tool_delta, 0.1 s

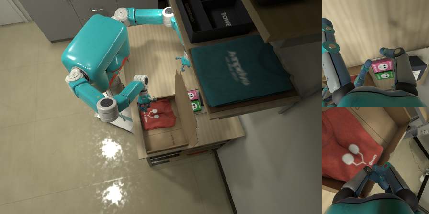R -88 1117 447, 12 80 -59, -99 3 -15, 0, tips 0 24 81, -15 0 95, 0 -1 110, -97 0 107. L 174 1078 753, 0 100 1, 74 -1 67, 30, tips 0 22 123, 96 0 108, 0 -22 123, -91 0 113. Base. Camera 1226, 0 92 39, 100 0 0

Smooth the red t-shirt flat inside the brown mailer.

R499505499500499496500t500500504i496500492m500491492r499500499 L500500500500500500501t500500500i500500500m500499500r498500498 B500500500
